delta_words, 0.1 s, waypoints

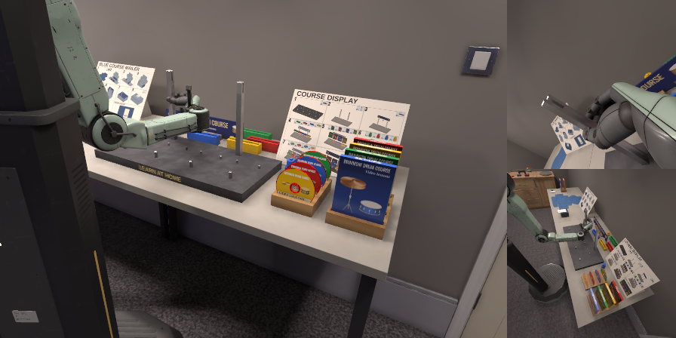R -312 288 1286, -87 -2 49, 49 6 87, 14, tips 19 42 148, 30 74 150, 8 76 148, -14 51 67. Base. Camera 485, 2 41 91, 100 -4 0

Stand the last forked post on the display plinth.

R down 9 tipaway 0 close 14t504529488i498483494m499489495r500500500 B500500500
